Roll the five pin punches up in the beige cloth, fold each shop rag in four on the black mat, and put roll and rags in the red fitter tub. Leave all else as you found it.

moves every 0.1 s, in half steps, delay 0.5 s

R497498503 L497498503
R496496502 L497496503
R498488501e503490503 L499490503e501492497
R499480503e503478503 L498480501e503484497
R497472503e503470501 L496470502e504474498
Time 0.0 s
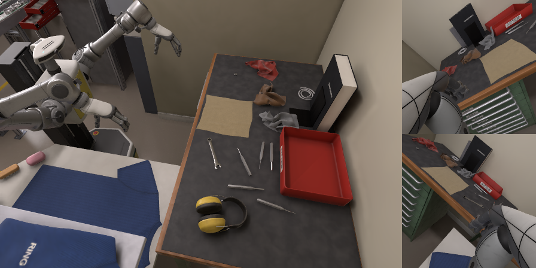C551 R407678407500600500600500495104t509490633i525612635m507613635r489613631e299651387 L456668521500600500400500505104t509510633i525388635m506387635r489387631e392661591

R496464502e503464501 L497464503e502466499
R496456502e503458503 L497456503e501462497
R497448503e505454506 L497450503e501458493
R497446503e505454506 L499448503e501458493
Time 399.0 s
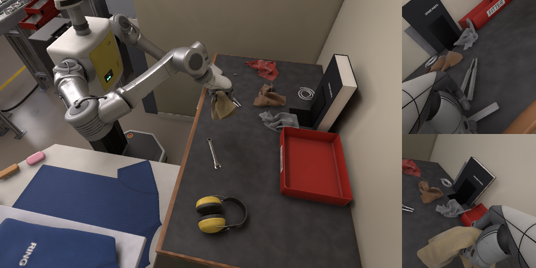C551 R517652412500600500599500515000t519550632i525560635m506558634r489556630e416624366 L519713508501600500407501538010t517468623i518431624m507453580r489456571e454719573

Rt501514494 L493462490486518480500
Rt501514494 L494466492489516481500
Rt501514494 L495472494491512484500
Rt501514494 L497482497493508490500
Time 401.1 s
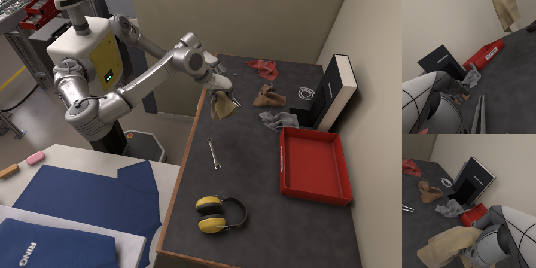C551 R517652412500600500599500515000t519550632i525560635m506558634r489556630e416624366 L518697503527594480424534556101t509508633i525388635m506392636r488395633e451720579

R499496512t501514494 L505492491490500507500t502490501i500509500m500511500r500511500
R500496515t501514494 L508488488485498511500t502489500m500510500r500510500
R503494521t501514494 L509486485481496515500t502491500i501506499m500510500r500510500
R503494525t501514494 L511484482477496517500t501491500i501507500m500511500r500511500
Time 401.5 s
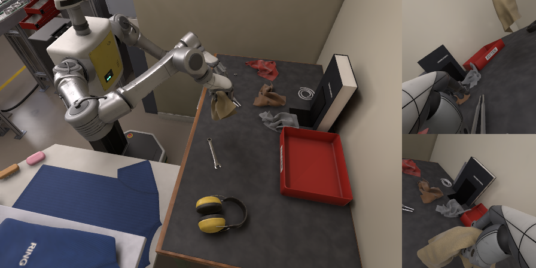C551 R517652412500600500599500515000t519550632i525560635m506558634r489556630e416624366 L518697503527594479424534555104t509510633i524390636m506388636r489388632e451720579

R503494525t501514494 L512482479475496518500t502491500i500510500m500511500r500511500
R501494526t501514494 L513482476473494519500t502490500i500510500m500511500r500511500
R501494526t501514494 L513482476473494519500t502491500i500510500m500505500r500505500
R503492525t501514494 L512484477476496520500t500497500i500504500m500504500r500504500
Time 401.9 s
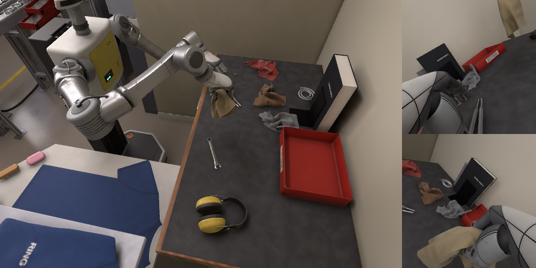C551 R518652415500600500599500515000t519550632i525560635m506558634r489556630e418624367 L519695500519594470420532551080t511497634i524400636m506402636r489401632e452720575

R504492527t501514494 L512484479474496521500t500497500i500504500
R504492527t501514494 L512484479473494519500t500500499i500501500
R504494527t501514494 L512484477473494519500t500495499i500504499m500502499
R501494526t501514494 L512482477473496519500t500499500i500501500m501501500
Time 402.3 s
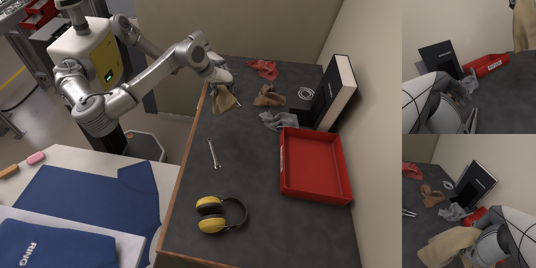C551 R519651420500600500599500515000t519550632i525560635m506558634r489556630e421623370 L522692494507588453414529542056t513486634i525412636m506414636r489414632e453720568

R501494526t501514494 L513484476473496519500t500497500i500502499m501501499
R504494527t501514494 L513484476473494519500t500500501i500499500m500499500e505496487
R504494527t501514494 L511484475474494521500e507492506
R502492528t501514494 L512486479476494520500e509492509
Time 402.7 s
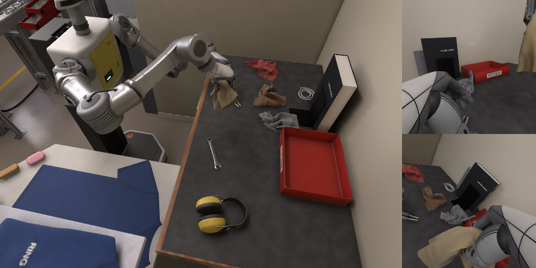C551 R520650426500600500599500515000t519550632i525560635m506558634r489556630e424622372 L525688488496577437409523534051t513483634i525416636m506416636r489416632e453720561

R502492528t501514494 L512486477473494519500e503496497
R503492525t501514494 L510486478473494519500e501500488
R502494523t501514494 L510486478475496518500e502498495
R500496520t501514494 L509488481479496516500e503498497
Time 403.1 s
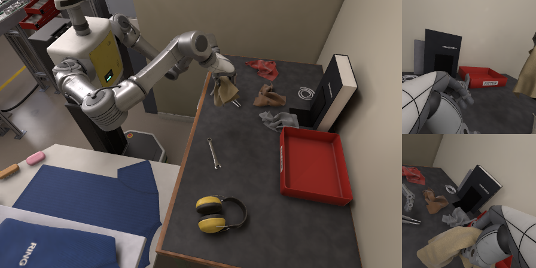C551 R521649431500600500599500515000t519550632i525560635m506558634r489556630e427622375 L528684482487562423405514527049t513482634i525417635m506416635r489416632e454720558

R500494515t501514494 L506490484483496512500e502498495
R501496513t501514494 L502492490488498508500e501500497
R500496509t501514494 L499494494493498503500e503498501
Rt501514494 L499496498496498502500
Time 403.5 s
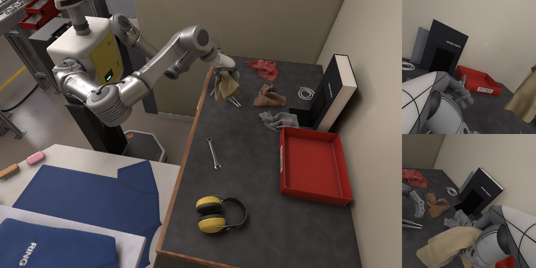C551 R522648436500600500599500515000t519550632i525560635m506558634r489556630e430621378 L530681476482544412403505522049t513482634i525416635m506416635r489416632e455719557

Rt501514494
Rt501514494
Rt501514494
Rt501514494
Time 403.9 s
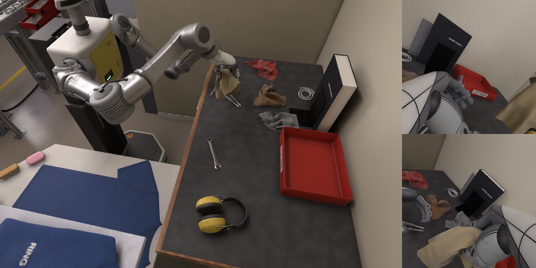C551 R523647439500600500599500515000t519550632i525560635m506558634r489556630e431621380 L532679473481535408402500520049t513482634i525416635m506416635r489416632e455719557

Rt501514494
Rt501514494
Rt501514494
Rt501514494 L498500496498502501500t501496500i500503500m500503500r500504500
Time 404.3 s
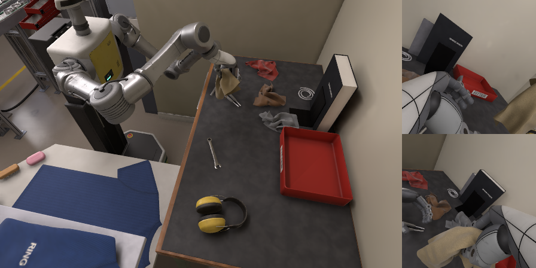C551 R523647439500600500599500515000t519550632i525560635m506558634r489556630e431620380 L532679473481534408402500520049t513482634i525416635m506416635r489416632e455719557

Rt501514494 L497502488494504501500t501494500i500505500m500505500r500505500
Rt501514494 L496504477490508502500r500506500e500498491
Rt501514494 L498508466485510505500t501496500i500504500m500505500e505494502
Rt501514494 L497510460482512504500t500496499i500501500m500501500e504494500
Rt501514494 L497510460480512505500t500499500m500501500e504496494
Rt501514494 L494508459483510506500t500498500i500501500e507492497
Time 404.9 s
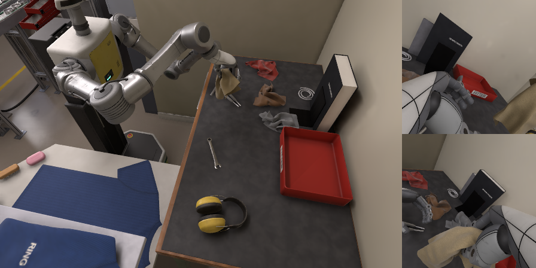C551 R523647439500600500599500515000t519550632i525560635m506558634r489556630e431620380 L532679472480533408402499521046t513480634i525418635m506417635r489418632e455719557

Rt501514494 L492504459488506503500t500495499i500503500m500502500e509492496
Rt501514494 L491500460494504501500t500500499i500500501m501500500e508492490
Rt501514494 L488498459t500502500i500501500m500501500e512488492
Rt501514494 L488496464e511488495
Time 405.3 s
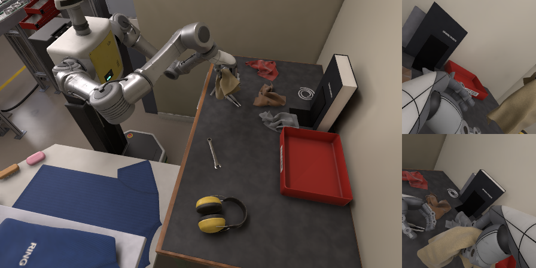C551 R523647439500600500599500515000t519550632i525560635m506558634r489556630e431620380 L531681464472522407404500529036t514474634i525422635m506422635r489422632e455719556

Rt501514494 L489496472e507492490
Rt501514494 L493496484
Rt501514494 Li500499500
Rt501514494
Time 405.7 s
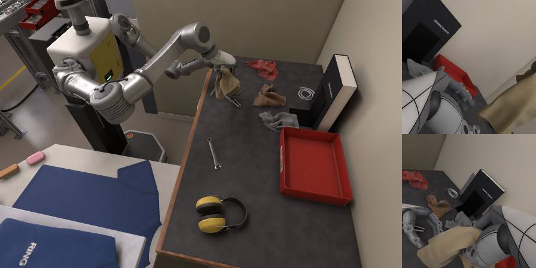C551 R523647439500600500599500515000t519550632i525560635m506558634r489556630e431620380 L530682455467514407406500534033t515472633i525423636m507423635r489422632e457717555

Rt501514494
Rt501514494
Rt501514494 L496498502
Rt501514494
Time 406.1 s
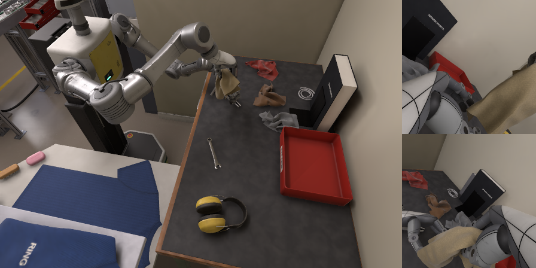C551 R523647439500600500599500515000t519550632i525560635m506558634r489556630e431620380 L528681450467514407406500534035t514475634i525424635m506423635r489422632e458716554

Rt501514494
Rt501514494 Lt500499500i500501500m500501500r500502500
Rt501514494 Lt501495500i500504500m500505500r500506500
Rt501514494
Rt501514494 Li500504500m500505500r500506500
Rt501514494 Lt501496500i500504500m500505500r500506500
Rt501514494 Li500504500m500505500r500506500
Rt501514494 Lt501496500i500504500m500505500r500506500
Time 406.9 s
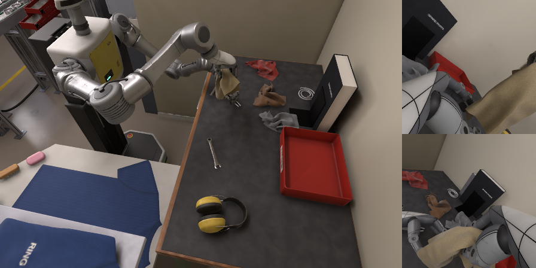C551 R523647439500600500599500515000t519550632i525560635m506558634r489556630e431620380 L528681450467514407406500533035t514475634i525424635m506424635r489423632e458716554

Rt501514494 Lt501497500i500505500m500505500r500506500
Rt501514494 Lt501496500i500505500m500505500r500506500
Rt501514494 Lt501496500i500505500m500505500r500506500
Rt501514494 Lt501496500i500505500m500505500r500506500
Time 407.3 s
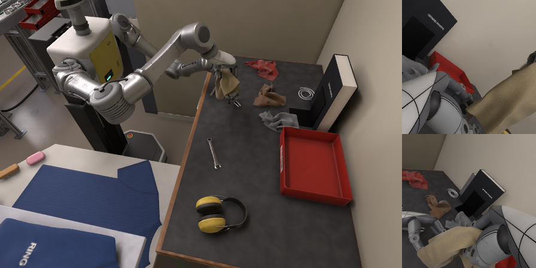C551 R523647439500600500599500515000t519550632i525560635m506558634r489556630e431620380 L528681450467514407406500533022t515469634i525430635m506431635r489432632e458716554

Rt501514494 Lt501496500i500505500m500505500r500505500
Rt501514494 Lt501496500i500505500m500505500
Rt501514494 Lt501496500i500505500m500505500
Rt501514494 Lt501496500i500505500
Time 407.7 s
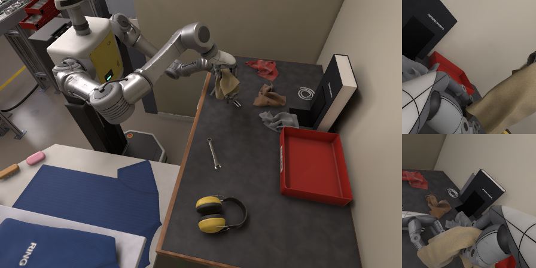C551 R523647439500600500599500515000t519550632i525560635m506558634r489556630e431620380 L528681450467514407406500533013t516465634i525435635m506437635r489439632e458716554

Rt501514494 Li500505500m500504500r500503500
Rt501514494 Lt501496500i500506499m500505500r500504500
Rt501514494 Lt501496500
Rt501514494 Lt501495500
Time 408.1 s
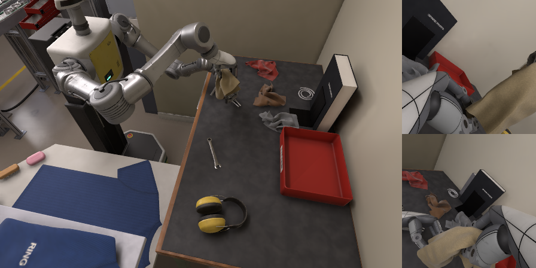C551 R523647439500600500599500515000t519550632i525560635m506558634r489556630e431620380 L528681450467514407406500533002t517460634i525440636m506443635r489444632e458716554

Rt501514494 Lt501495498i499503499m500503498
Rt501514494 Lt501488496i498507498m500505497
Rt501514494 Lt502482493i497511496m500506496
Rt501514494 Lt502480493i497511496m500506497
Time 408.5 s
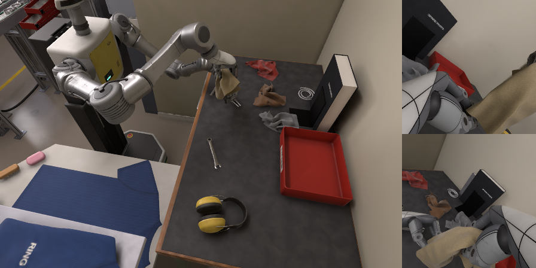C551 R523647439500600500599500515000t519550632i525560635m506558634r489556630e431620380 L528681450467514407406500533000t517459635i526445636m506447636r489447632e458716554

Rt501514494 Lt502480493m499506497
Rt501514494 Lt502481493
Rt501514494 Lt502482493
Rt501514494 Lt502482493
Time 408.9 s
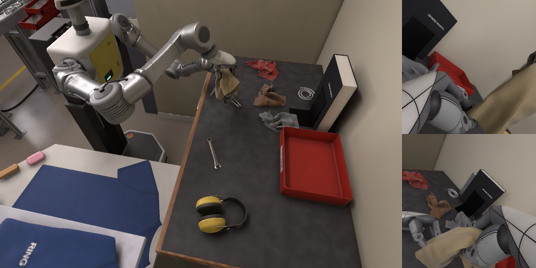C551 R523647439500600500599500515000t519550632i525560635m506558634r489556630e431620380 L528681450467514407406500533000t517457635i526447635m507448636r489448632e458716554

Rt501514494 Lt502482493
Rt501514494 Lt502482493
Rt501514494 Lt502482493
Rt501514494 L500498509t502482493
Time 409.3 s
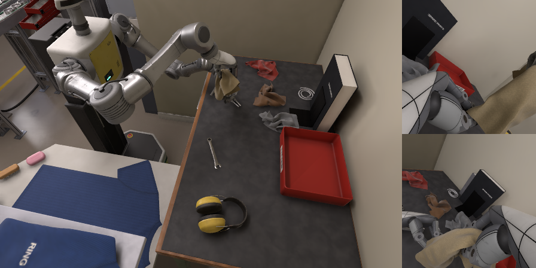C551 R523647439500600500599500515000t519550632i525560635m506558634r489556630e431620380 L528681450467514407406500533000t517456634i526447635m506449635r489448632e457716554

Rt501514494 L500496515t502482493
Rt501514494 L502492523t502482493
Rt501514494 L503490531t502482493
Rt501514494 L504490533t502482493
Rt501514494 L504488533t502482493
Rt501514494 L503488531t502482493
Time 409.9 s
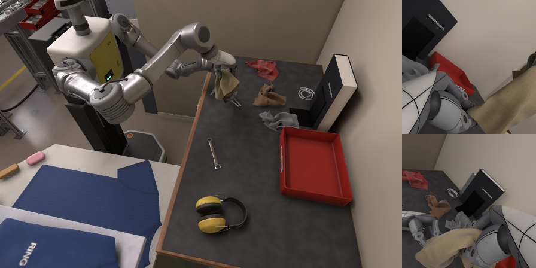C551 R523647439500600500599500515000t519550632i525560635m506558634r489556630e431620380 L528681451467514407406500533000t517456634i526447635m506449635r489448632e458716555

Rt501514494 L505490531t502482493
Rt501514494 L503492525t502482493
Rt501514494 L502494519t502482493
Rt501514494 L501496511t502482493
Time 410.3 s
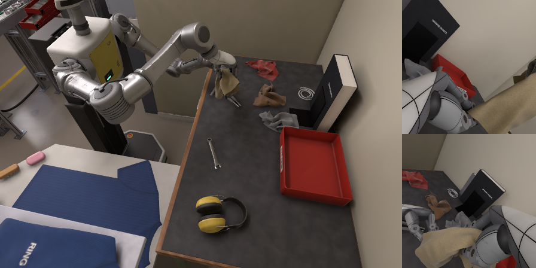C551 R523647439500600500599500515000t519550632i525560635m506558634r489556630e431620380 L530679458467514407406500533000t517456634i526447635m506449635r489448632e458716559

Rt501514494 Lt502482493
Rt501514494 Lt502482493
Rt501514494 Lt502482493
Rt501514494 Lt502482493
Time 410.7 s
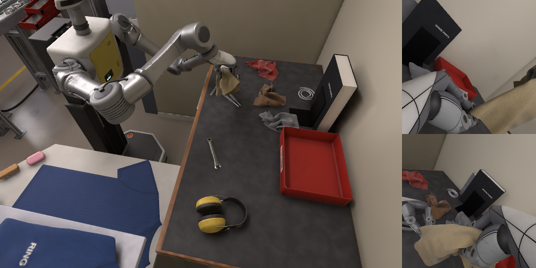C551 R523647439500600500599500515000t519550632i525561635m506558634r489556630e431620380 L531678463467514407406500533000t517456634i526447635m506449635r489448632e459715563

Rt501514494 Lt502482493
Rt501513494r500501500 L496496502t502482493
Rt499502498i499497498m500505500r500508502 L497492503502498499500t502482493
R496500502t496480502i500515501m500517502r500521503 L499486507505496498500t502482493
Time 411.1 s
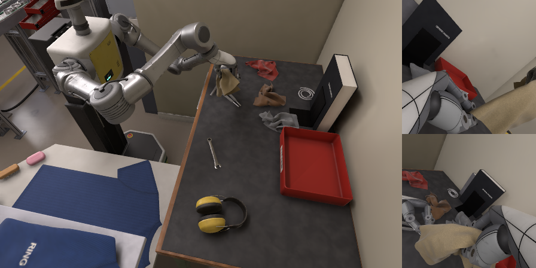C551 R523647439500600500599500515000t519550632i525561635m506558634r489556630e431620380 L531678463467514407406500533000t517456634i526447635m506449635r489448632e459715563

Rt495470502i500526500m500529501r500525502 L498480510509494496500t502482493
R498502501t494467502i499525500r500525500 L497476512513494494500t502482493
Rt496478500i499516499r500515499 L498474514513492494500t502482493
R496502502m500506500r500508499 L498472514513492494500t502482493
R496502502i500502500 L498472514512492492500t502482493
L500472513514492492500t502482493
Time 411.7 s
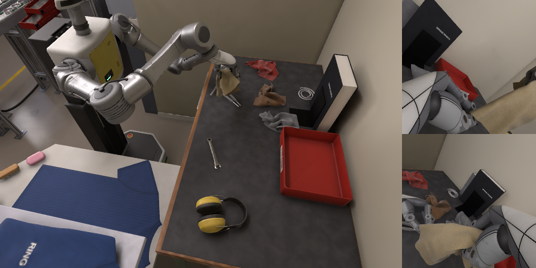C551 R523647439500600500599500515009t517542633i525567635m507568635r489569632e431621380 L531676464469517406405500532000t517456634i526447635m506449635r489448632e460714564

R498502501 L500472513515492493500t502482493
L497472512513492494500t502482493
R496502502 L497472512512492492500t502482493
R496502502 L499472512512492492500t502482493
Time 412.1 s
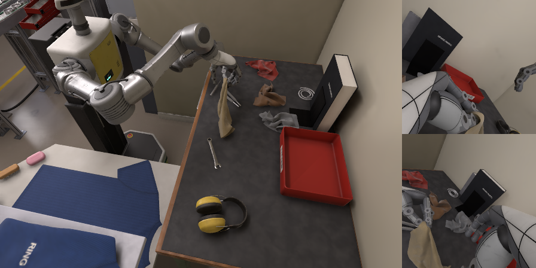C551 R523648439500600500599500515058t513514634i524588635m507588635r489589632e431621379 L531671467475527407403501526000t517456634i526447635m506449635r489448632e462711566

L499474512513492494500t502482493
R498500501 L497474512513492494500t502482493
R498500501 L499478512511494495500t502482493
R496500502 L499484507509496496500t502482493
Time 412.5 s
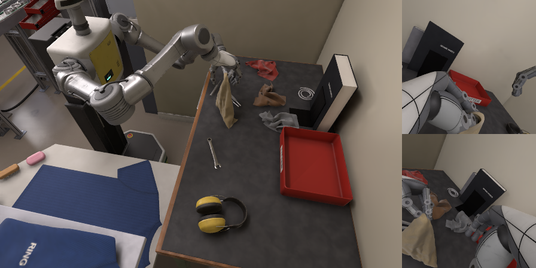C551 R523649439500600500599500515059t512513634i525589635m507589635r489589631e431621379 L532666470484539409402505519000t517456634i526447635m506449635r489448632e465706568

R496500502 L497490503t502482493
Lt502482493
Lt502482493
Lt502482493
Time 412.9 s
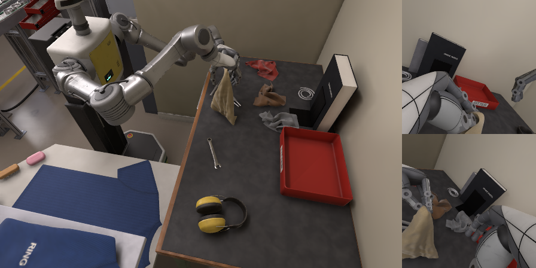C551 R523649439500600500599500515059t512513634i525589635m507589635r489589631e431622379 L532661472490547412401507514000t517456634i526447635m506449635r489448632e469702569

Lt502482493
Lt502482493
Lt502482493
Lt502482493
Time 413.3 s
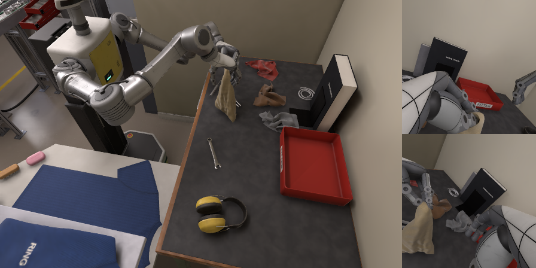C551 R523650439500600500599500515059t512513634i525589635m507589635r489589631e431622379 L532660473492549413401508513000t517456634i526447635m506449635r489448632e469701569

Lt502482493
Lt502482493
R498498501 Lt502482493
Lt502482493
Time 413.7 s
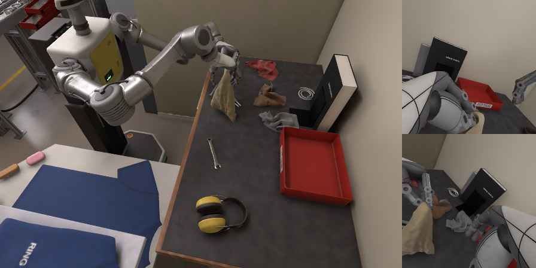C551 R523650439500600500599500515059t512513634i525589635m507589635r489589631e431622379 L532660473492549413401508513000t517456634i526447635m506449635r489448632e469701569

Lt502482493
Lt502482493
Lt502482493
Lt502482493
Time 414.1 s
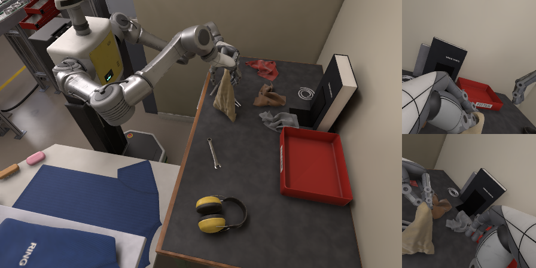C551 R523650439500600500599500515059t512513634i525589635m507589635r489589631e431622379 L532660473492549413401508514000t517456634i526447635m506449635r489448632e469701569

Lt502482493
Lt502482493
Lt502482493
Lt502482493
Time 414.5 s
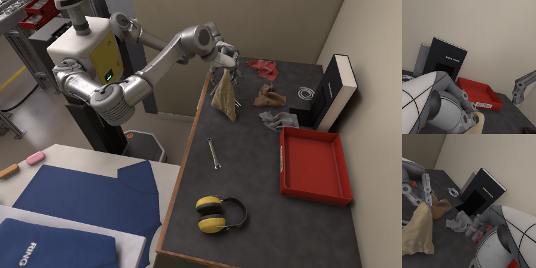C551 R523650439500600500599500515059t512513634i525589635m507589635r489589631e431622379 L532660473492549413401508514000t517456634i526447635m506449635r489448632e469701569

R497496499 L498496501t502482493
R497490499 L498492501503498497500t502482493
R496484500 L496488502506498495500t502482493
R495476498 L496482502510496493500t502482493
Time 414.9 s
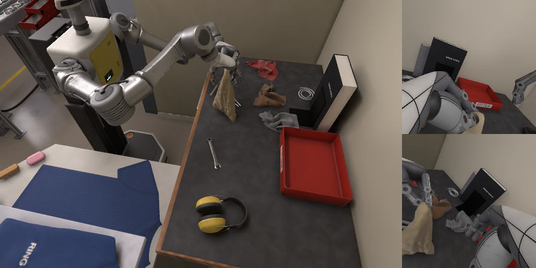C551 R523650439500600500599500515059t512513634i525589635m507589635r489589631e431622379 L532660473492549413401508514000t517456634i526447635m506449635r489448632e469701569

R496468495 L497476503514494492500t502482493
R497460493e500478509 L496470502517494490500t502482493
R494456492 L496468500520494486500t502482493
R491460484 L494466501520492486500t502482493
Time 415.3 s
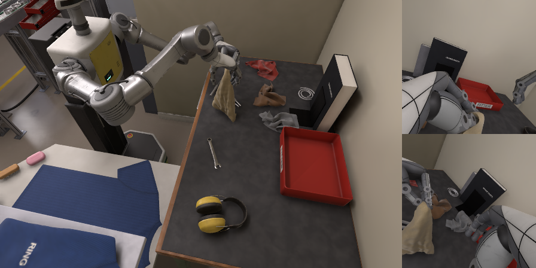C551 R523648438500600500599500515059t512513634i525589635m507589635r489589631e431621379 L532660473493551414401509513000t517456634i526447635m506449635r489448632e470699569

R488468475504502498500 L494466501520492486500t502482493
R487480466509506496500 L496466500520494486500t502482493
R485492463513508494500 L496468500521494488500t502482493
R482502460515508493500 L496468500521492488500t502482493
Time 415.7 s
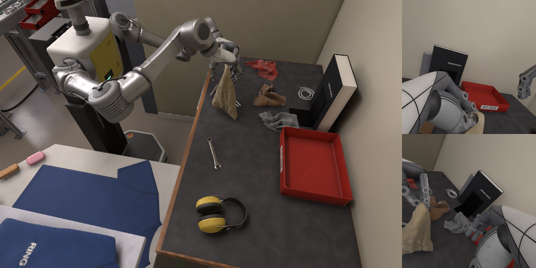C551 R522642437500600500599500515060t512513634i525589635m507589635r489589631e430617380 L533655473501560420402515510000t517456634i526447635m506449635r489448632e474692568

R481506458515508493500 L496468500520492486500t502482493
R480508456514508496500 L496466500520492486500t502482493
R483508457514506496500 L496466500520492486500t502482493
R484508459513506494500 L496468502520494486500t502482493
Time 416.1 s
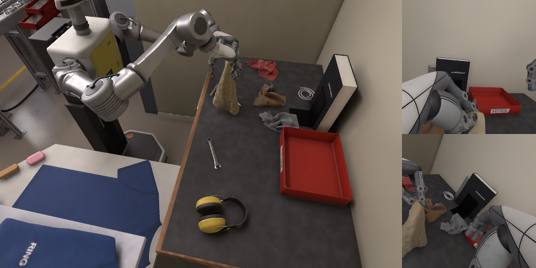C551 R520636431502600504599497512060t512513634i525589635m507589635r489589631e425617375 L532649474511571430403523508000t517456634i526447635m506449635r489448632e478683567

R482510460513508494500 L496468502521494488500t502482493
R481508458513508494500e462512474 L496468502521492488500t502482493
R481508458513506494500e460512474 L494468501522492486500t502482493
R481508458514506496500e463516477 L494470501520492486500t502482493
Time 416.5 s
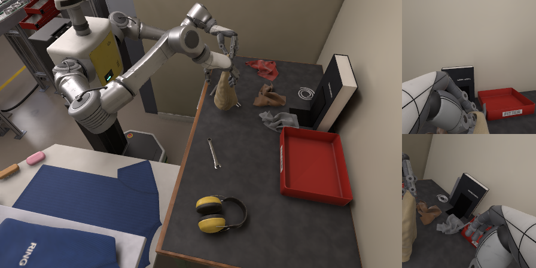C551 R517637422507599514600492506060t512513634i525589635m507589635r489589631e416621367 L532642474523579443405532506000t517456634i526447635m506449635r489448632e482673565

R483508462514508496500e465512481 L496472502518494487500t502482493
R485506467511506495500 L499474503517494490500t502482493
R488504475507504497500 L497476503514494492500t502482493
R490504483505504498500 L497484503510496493500t502482493
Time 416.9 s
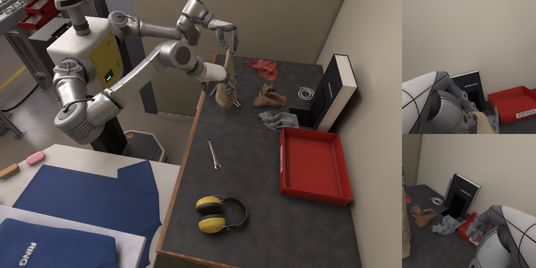C551 R514640413513596523599487499060t512513634i525589635m507589635r489589631e406624360 L533636474533584458408540507000t517456634i526447635m506449635r489448632e484663562

R493502490504504498500 L497490503506498495500t502482493
R497500497 Lt502482493
Lt502482493
Lt502482493
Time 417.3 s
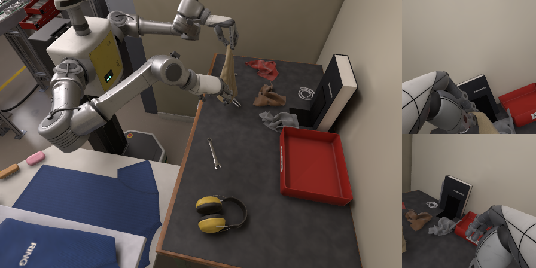C551 R511642404517593532598484493060t512513634i525589635m507589635r489589631e398626356 L533630475543586472412547508000t518456634i526447635m506449635r489448632e485655560

Lt502482493
Lt502482493
Lt502482493
Lt502482493
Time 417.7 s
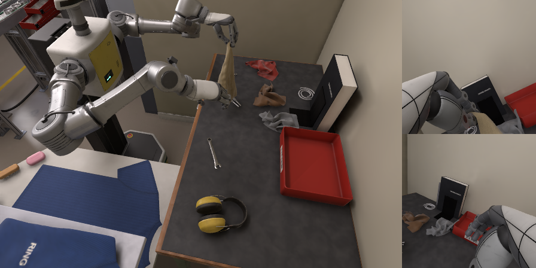C551 R510642402519593533598483491060t512513634i525589635m507589635r489589631e396626356 L533629475546586475413549509000t518456634i526447635m506449635r489448632e485654559

Lt502482493
Lt502482493
Lt502482493
Lt502482493
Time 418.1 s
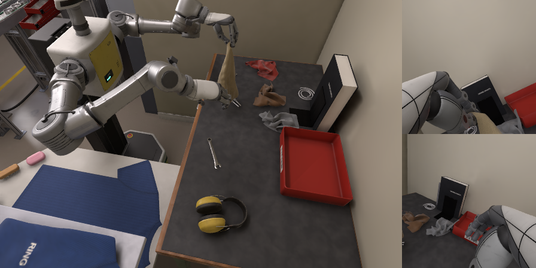C551 R510642403518593533598484491060t512513634i525589635m507589635r489589631e396626356 L533629475545586475413549509000t518456634i526447635m506449635r489448632e485654559

Lt502482493
Lt502482493
L498496505t502482493
Lt502482493
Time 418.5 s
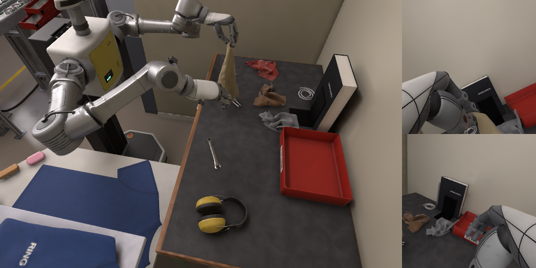C551 R510642403518593533598484491060t512513634i525589635m507589635r489589631e396626356 L533629475545586475413549509000t518456634i526447635m506449635r489448632e485654559

L497498503t502482493
Lt502482493
Lt502482493
Lt502482493
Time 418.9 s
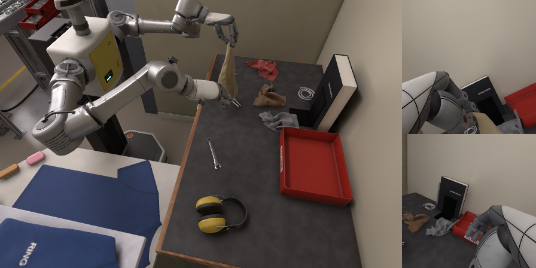C551 R510642403518593533598484491060t512513634i525589635m507589635r489589631e396626356 L533629475545586475413549509000t518456634i526447635m506449635r489448632e485654559

Lt502482493
Lt502482493
Lt502482493
Lt502482493
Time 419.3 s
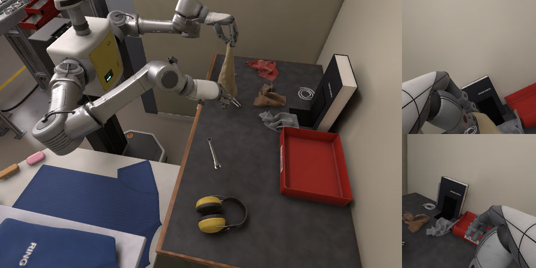C551 R510642403518593533598484491060t512513634i525589635m507589635r489589631e396626356 L533629475545586475413549509000t518456634i526447635m506449635r489448632e485654559

Lt502482493
Rt500502500i500499500m500499500r500499500 Lt502482493
R498500505502500499500t501505500i500495500m500495500r500495500 L497498503500502500500t502482493
R498504505504498500500t501509500i500492500m500492500r500492500 L499496503500506500500t502482493
